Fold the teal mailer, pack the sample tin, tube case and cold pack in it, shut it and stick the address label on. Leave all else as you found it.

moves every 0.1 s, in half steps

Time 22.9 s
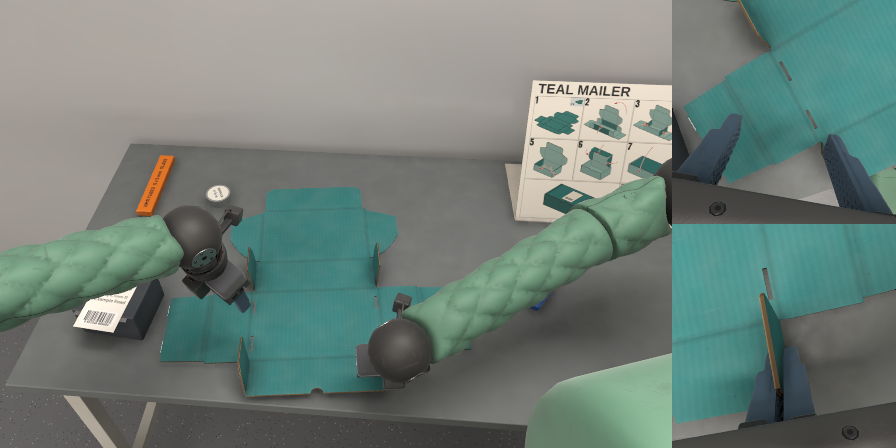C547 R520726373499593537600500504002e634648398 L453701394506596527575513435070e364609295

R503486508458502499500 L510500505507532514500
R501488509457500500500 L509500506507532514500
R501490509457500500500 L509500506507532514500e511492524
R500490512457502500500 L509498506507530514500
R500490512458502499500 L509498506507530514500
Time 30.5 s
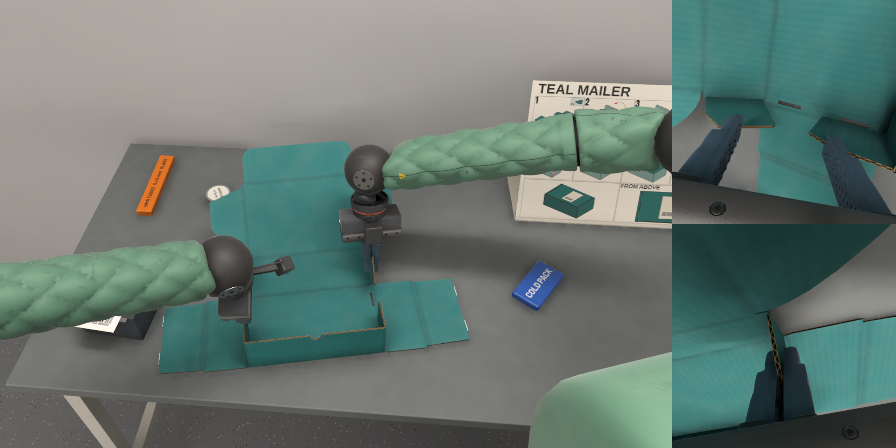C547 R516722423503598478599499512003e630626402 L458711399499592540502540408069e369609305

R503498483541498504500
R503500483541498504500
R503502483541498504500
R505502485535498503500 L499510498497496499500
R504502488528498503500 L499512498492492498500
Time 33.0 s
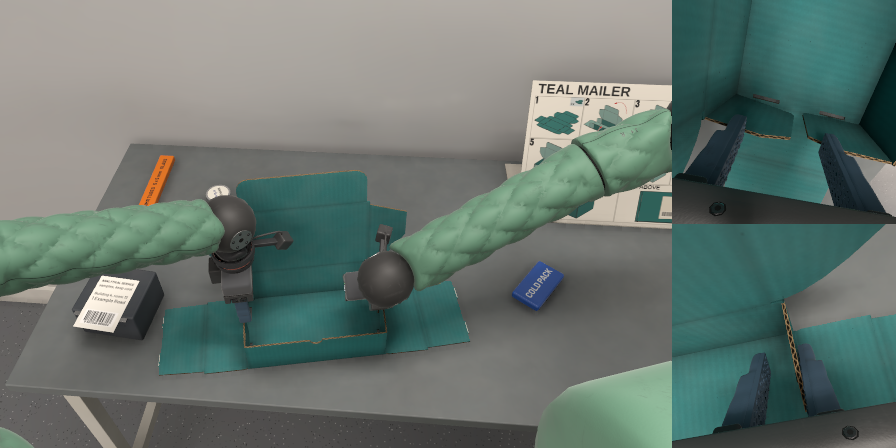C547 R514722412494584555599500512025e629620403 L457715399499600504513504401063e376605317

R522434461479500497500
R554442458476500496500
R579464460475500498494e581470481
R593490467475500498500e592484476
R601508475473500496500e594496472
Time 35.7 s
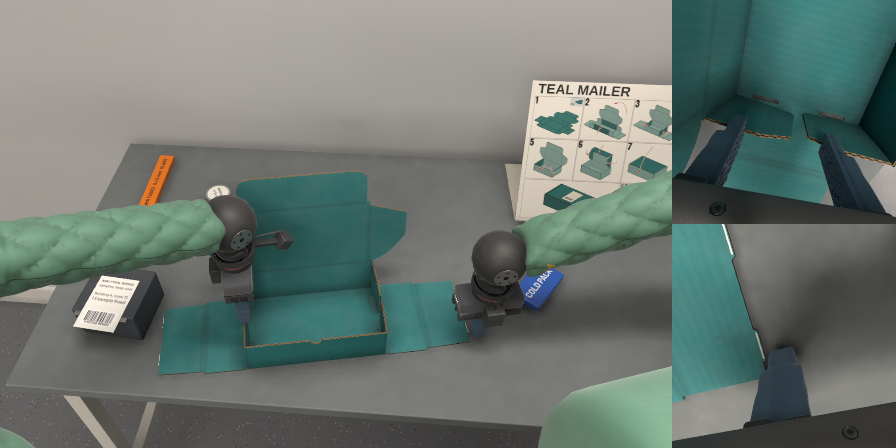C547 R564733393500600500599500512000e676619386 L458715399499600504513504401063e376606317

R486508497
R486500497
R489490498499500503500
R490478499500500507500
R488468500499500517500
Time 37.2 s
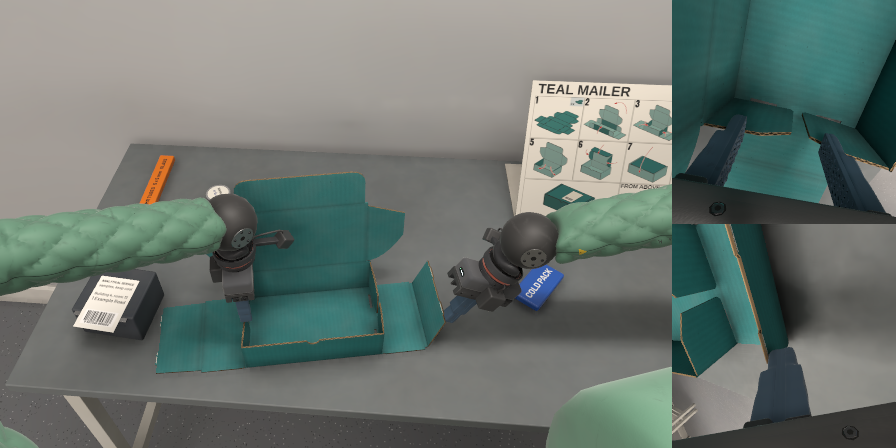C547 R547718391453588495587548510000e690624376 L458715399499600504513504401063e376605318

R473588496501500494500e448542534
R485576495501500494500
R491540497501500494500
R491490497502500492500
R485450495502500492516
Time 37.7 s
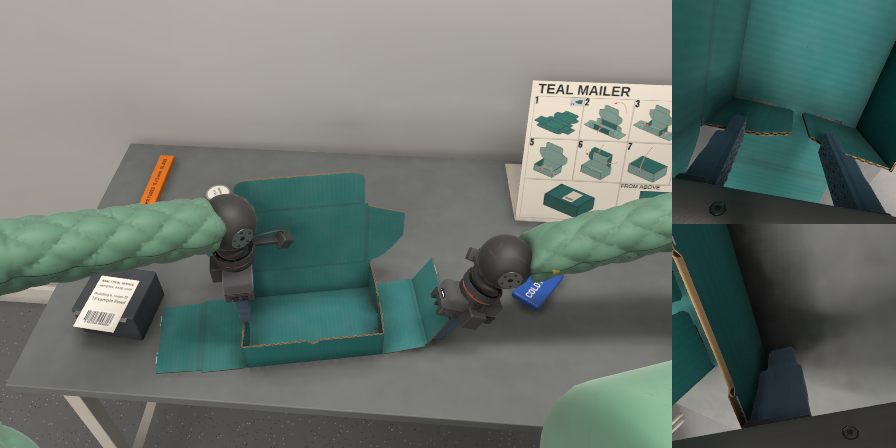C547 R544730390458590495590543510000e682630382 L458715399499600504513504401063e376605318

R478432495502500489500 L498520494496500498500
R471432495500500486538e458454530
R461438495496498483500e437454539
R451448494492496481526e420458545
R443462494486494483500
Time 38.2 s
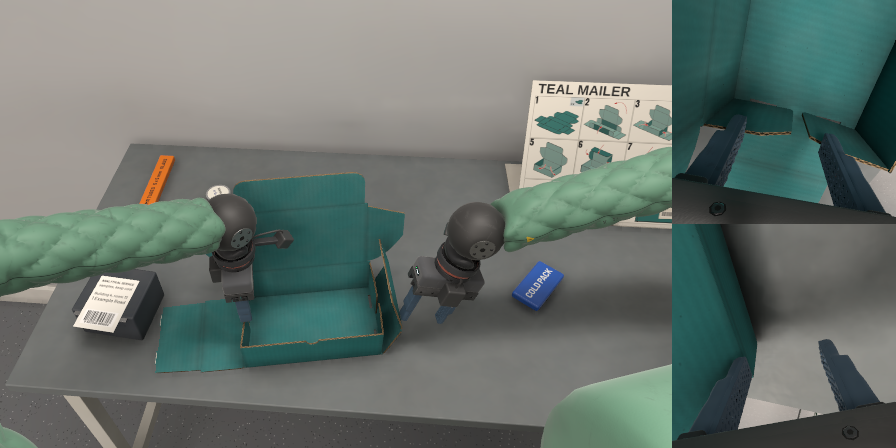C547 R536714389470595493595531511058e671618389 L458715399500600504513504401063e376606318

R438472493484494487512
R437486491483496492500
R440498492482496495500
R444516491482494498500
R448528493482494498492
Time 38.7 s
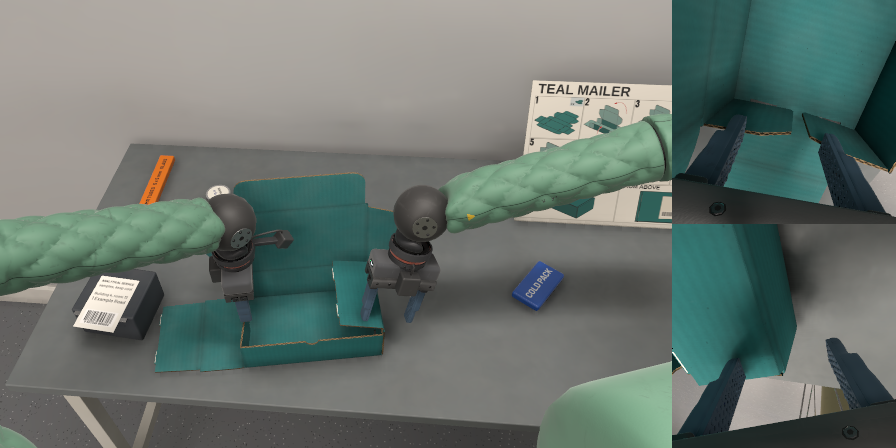C547 R519713388478594475596525511070e652619397 L458715399500600504513504401063e376606318

R462536494484496494500e440532518
R475538495487498487486
R491538497491498482500
R499540498493498478487
R509540499495498474500
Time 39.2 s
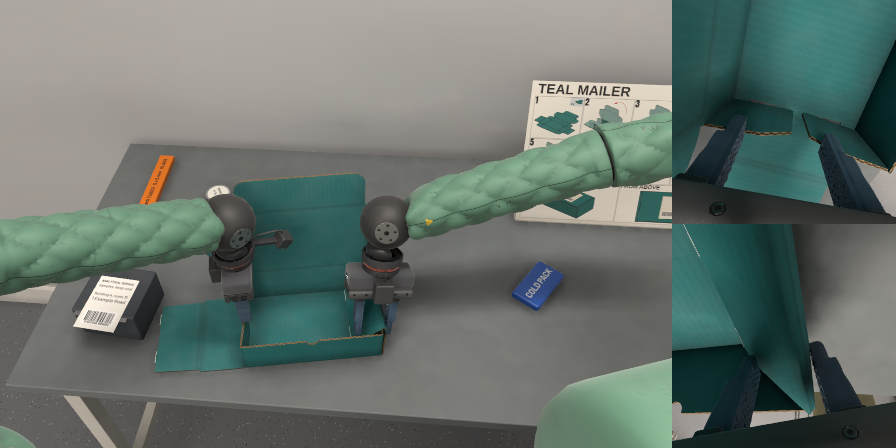C547 R515723387492593464599512511043e638624401 L458715399500600504513504401063e376605317

R514538500498500475487
R519528500500500481500
R520512501501500487490
R523504502501500494491
R527500501
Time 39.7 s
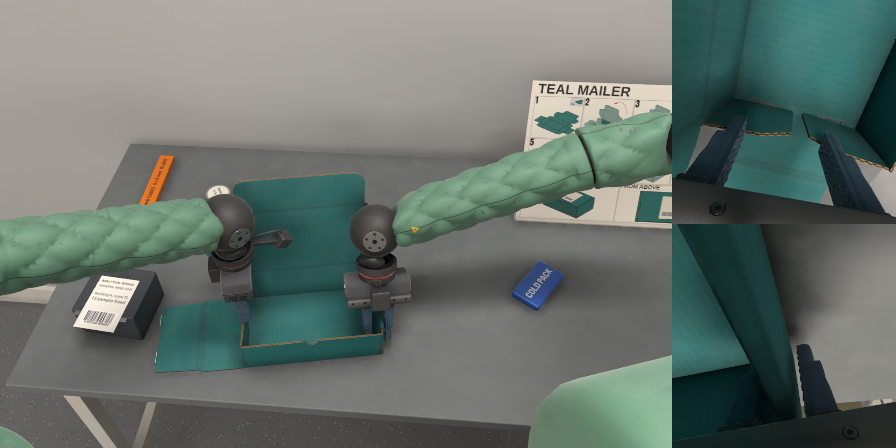C547 R518728388503593464599501511024e631625402 L457715399500600504512504401063e376605317

R523498499502500499485
hold
hold
hold
R509498499499498498497
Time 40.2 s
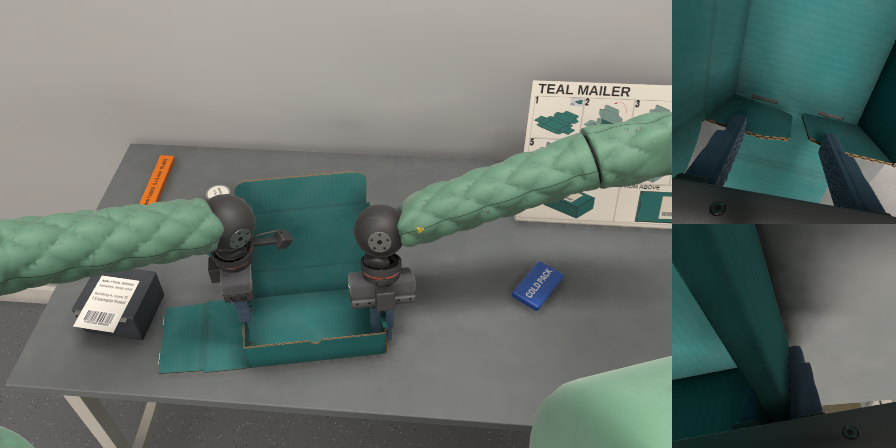C547 R520728388504594465599500511009e633624402 L457715399500600504512504401063e376605317

hold
R508498497
hold
R505506497
R505518497
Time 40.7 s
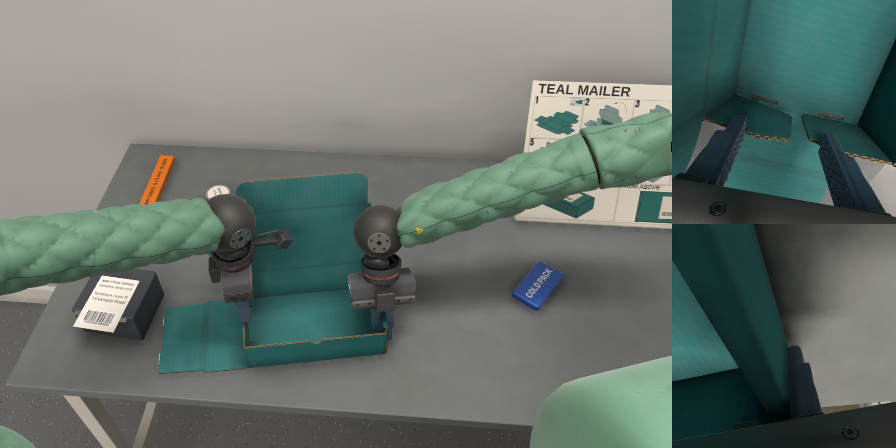C547 R520728388504594465599500511009e633625402 L458715399500600504512504401063e376605317

R504526495497500499500e488524500
R506532494494500499500e488526500
R506534491490498499500e490532499
R505536490487498499500
R505536490484500498500
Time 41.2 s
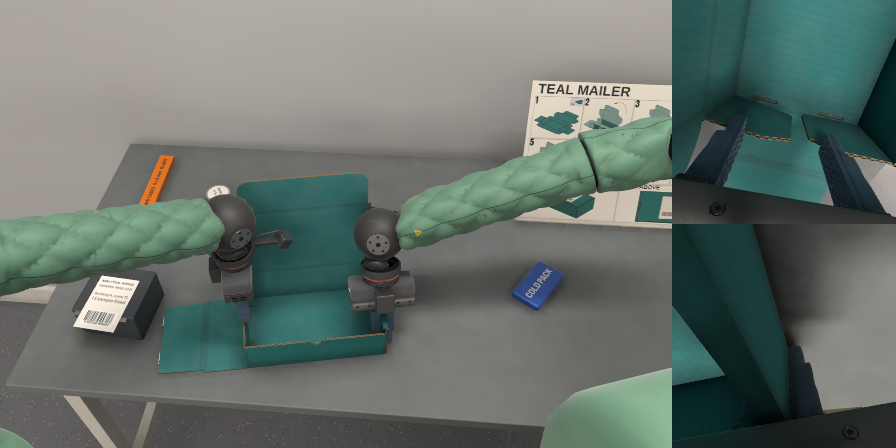C547 R520730388504593463599500511010e632626402 L458715399500600504512504401063e376605318

hold
hold
hold
R505532490 L499520496
hold
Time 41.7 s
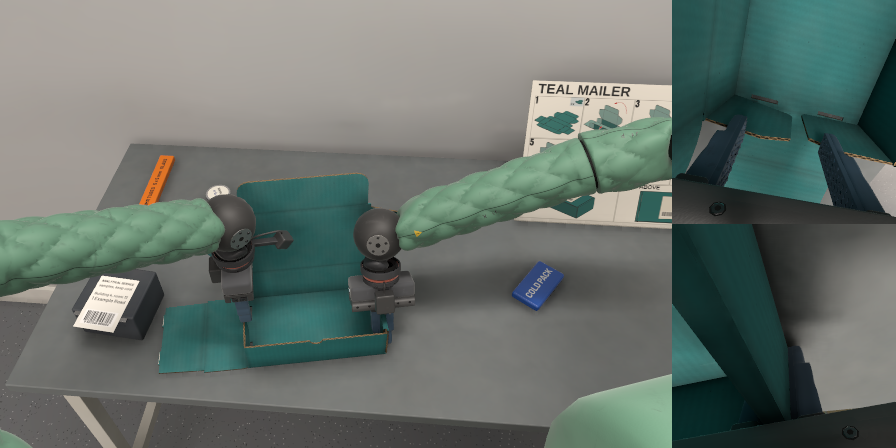C547 R520730388504593463599500511009e631626402 L458715399500600504512504401062e376606318

R505532490484500498504 L494512494
L486494493
L476490492
L470494491
R507528486 L477502494
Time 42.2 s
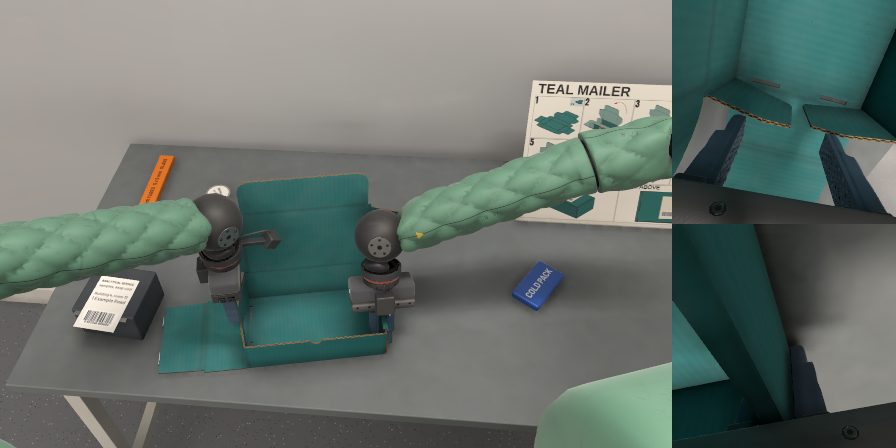C547 R520731388503594465599501511013e632626402 L452715398500600502513502401064e374606314

R509532485476498496500 L496514498e508506512
R508534483475498495500 L520516501
L533508502
R508528487482498495500 L519494497500496500500
R507516493493498497500 L486482485500488500500
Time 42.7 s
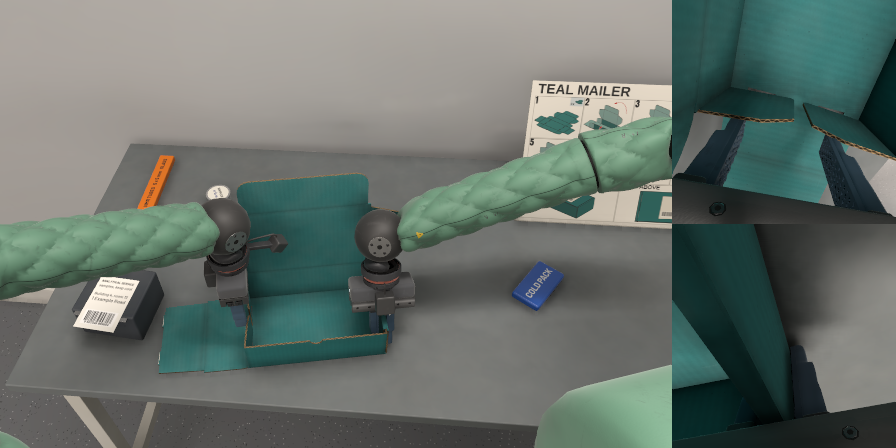C547 R520731388503594466599501511013e632626402 L455717398500600502515502401064e375606317

R506508494496500498500 L461478478500476500460
L457482475500468500460
L466488477500464500460e487498477
R506506491492498498500 L471492478500462500460
R506508491 L470496479500460500476
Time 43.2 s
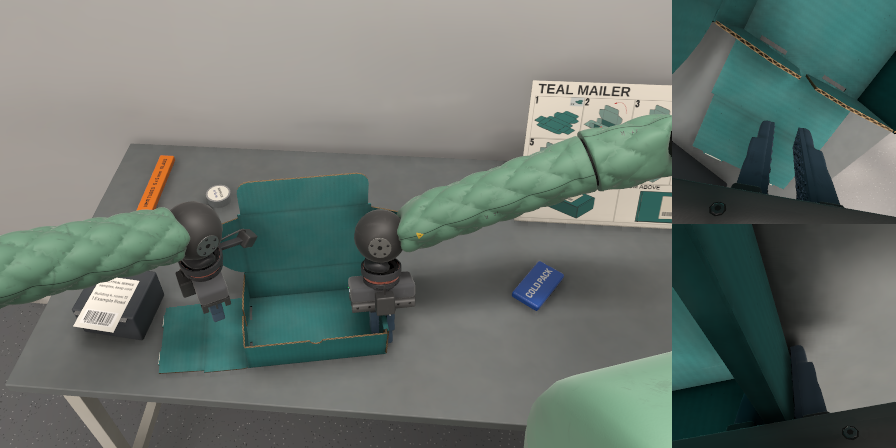C547 R520731388504594467599500511013e633625402 L445713393500600502544502410007e369605306

L467500479500460500500
L467502479500460500500
L467502479500462500500e489508479
L467504479498462501500e490504481
L469504478498462501500e493506483
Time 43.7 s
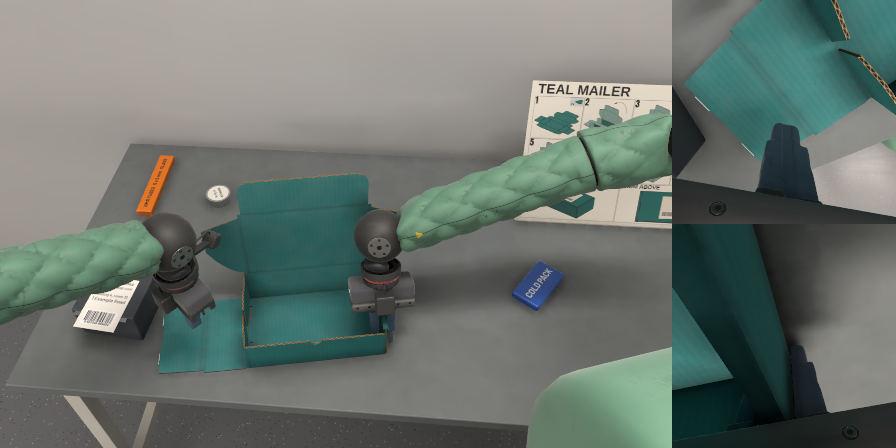C547 R520731388504594466599500511013e632625402 L436715387499600501573501431000e365606297

Re491518501 L470506479500462500500e491512479
L468502480500462500500e489512476
L467502479499462498500e491508479
L467508476500462500500
L470506479500462500500
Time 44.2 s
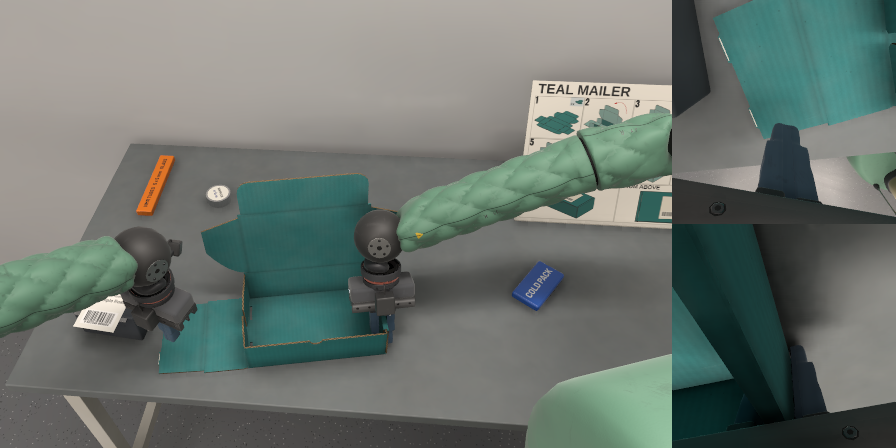C547 R520731388504594466599500511013e632625402 L427716383500600501590501457000e361608288

L470506479500462500500
L469508482500462500500
L468512480500460500500
L472514483498462501500e493528483
L473518484498462501500e493534483
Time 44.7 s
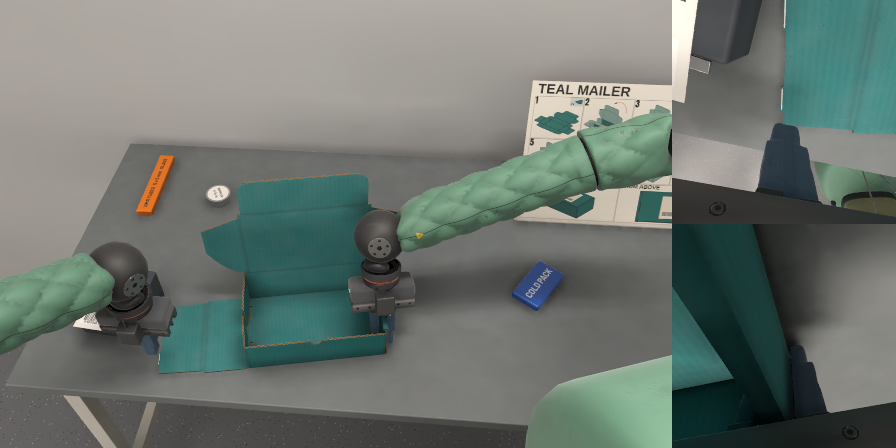C547 R520731388504594466599500511013e632625402 L418720377499600500600501495000e358612279

L475524488500466500500e497526492
L480528492500476500500e501512504
L487526494500486500500
L495512496500494500500
L501500497
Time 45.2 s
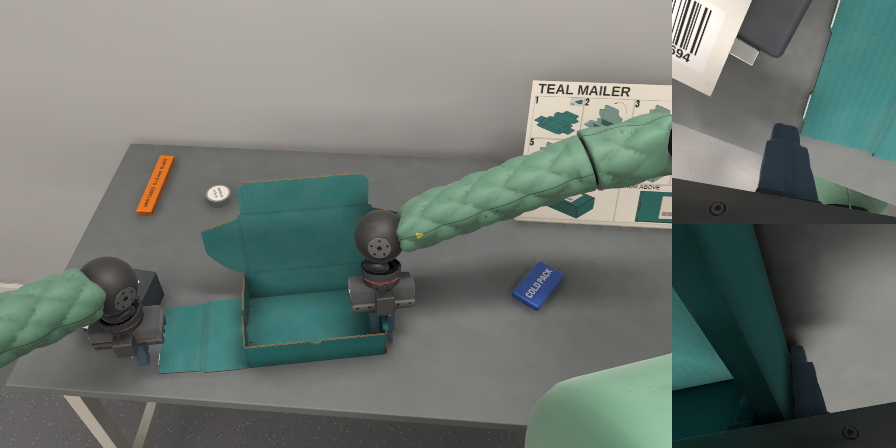C547 R520731388504594466599500511013e632624402 L414726376500600500599500511000e358616276

hold
hold
L504522502
L504544507
L507542507500502500500
L509522503
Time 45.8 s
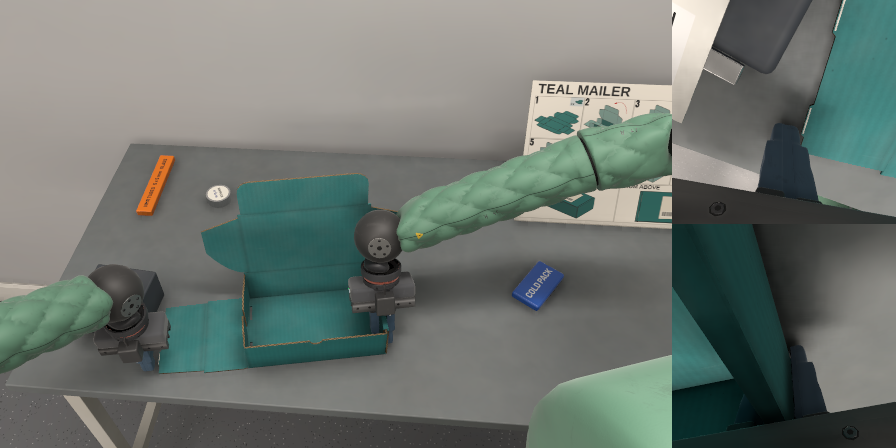C547 R520731388504594466599500511013e632624402 L415733377500600500599500510000e359619280

L514506500
L518498498
L516490499501500497500
L514478500500500493500
L513466501502500482500e496494491
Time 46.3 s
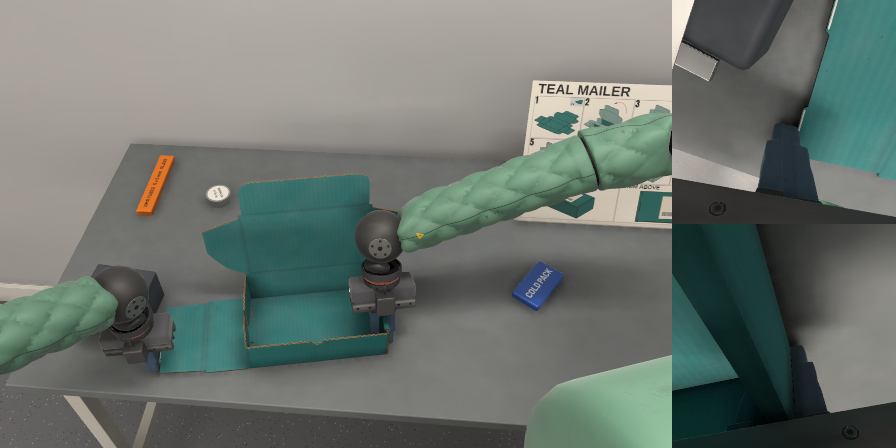C547 R520731388504594467599500511014e632624402 L416732377501600500599499510000e359619280

L517460501505500471500
L522460500505500463500
L527460501504500462500
L534462504504500462500
L538466504505500463500
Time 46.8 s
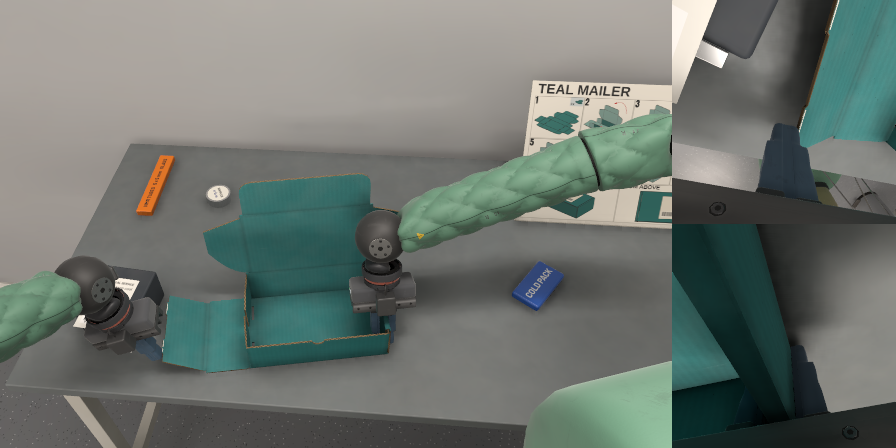C547 R520731388504594467599500511014e633625402 L421722378530595503595470510000e356619270

L544472505505500468500
R502498499500500500500 L502498499500500500510
L498498501500500500505
hold
hold
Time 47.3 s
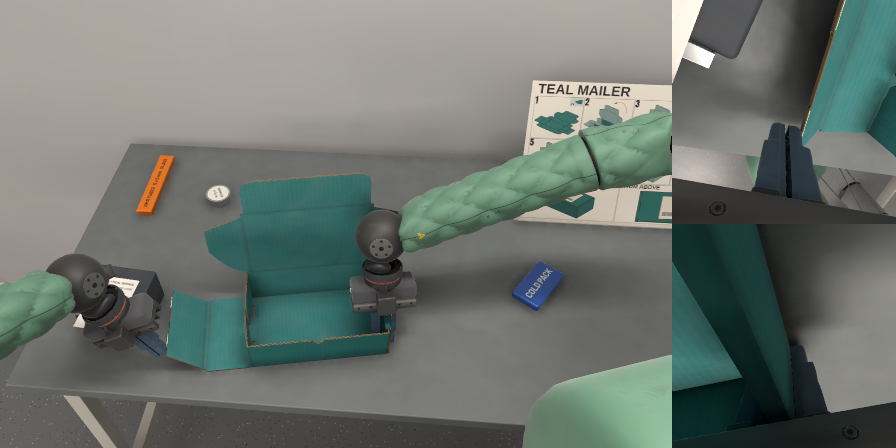C547 R520731389504595468599499511014e633624402 L422721378535594503593465510000e356620269

L505496497
hold
R502502499 L513490498500500493500
R502508499 L526478500502500482500
R502510499 L536472500503500479500
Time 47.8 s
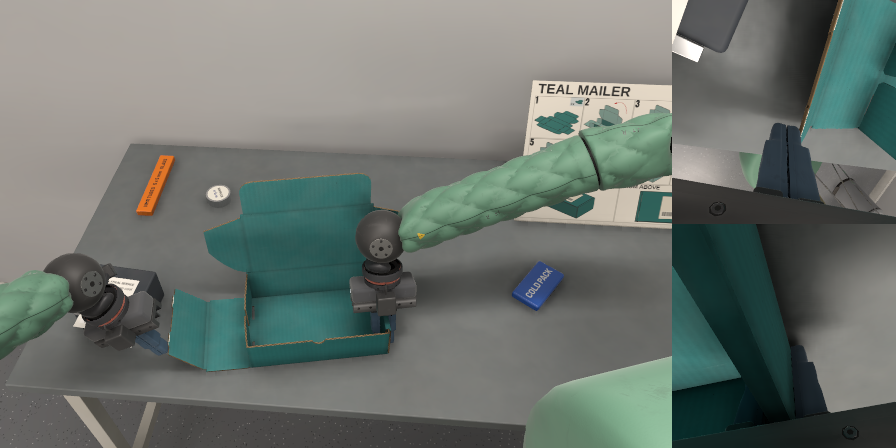C547 R520731388504594467599500511014e633625402 L424719378540591504591459510000e356620268

L539476501502500482500
L543486503501502487500
L541500504
L538532504500500500500e509510542
L529574500500500507500e513518556
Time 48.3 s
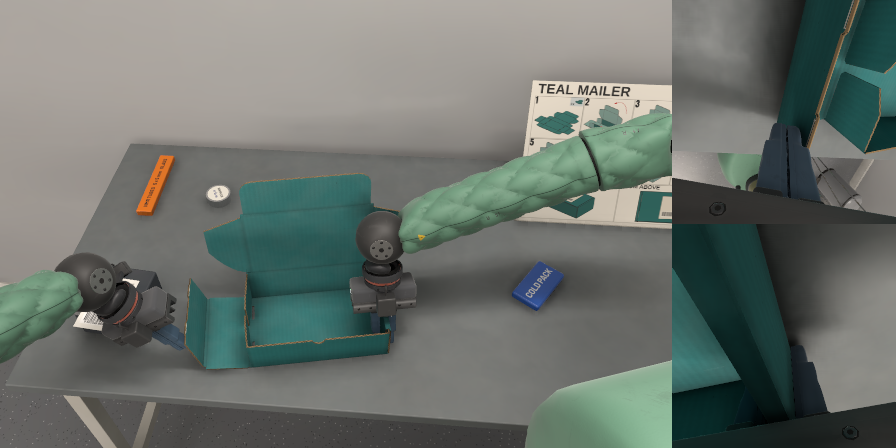C547 R520731389504595469599500511014e633624402 L434718379548587505587452509000e357621271

L519584500498500508500e514520558
L513562498500500507500
L512514500500500507500
L517470496498500508516
L526440500499500510500
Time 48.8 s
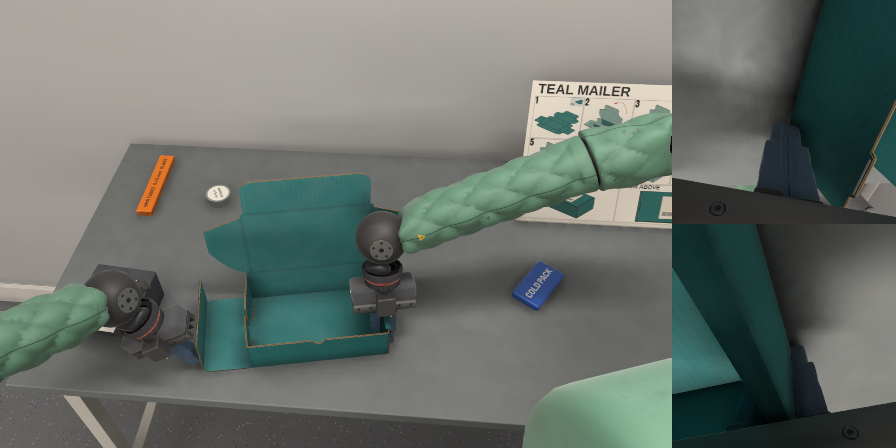C547 R520731389504595469599500511014e633624402 L437728379542591504590458509000e358623277

L532430501499500513538
L538434504495502515500e509472539
L545440504489504517540e517468558
L554454505485504514540e524470577
L561466505482504512540
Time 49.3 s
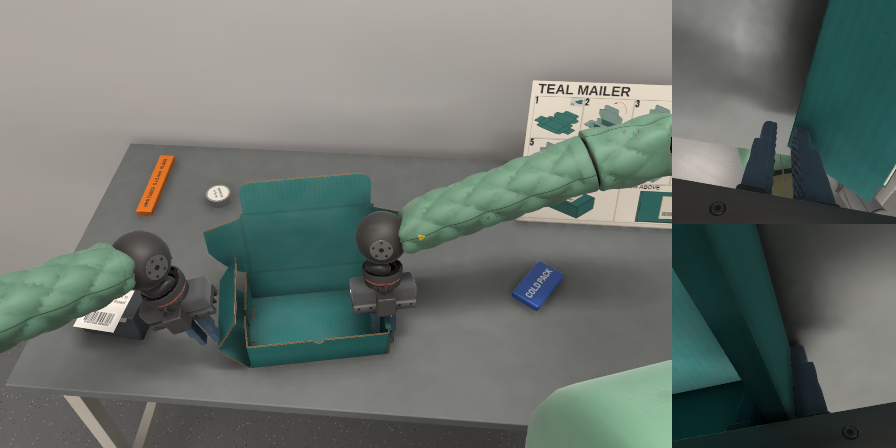C547 R520731389504595469599499511014e632624402 L446713380530595497595470510025e360615286

L564480506481504508540
L565492505482506502525
L561506505482506498500
R501506494 L557522503482506498495e539512577
L544530502482504502500e538512576
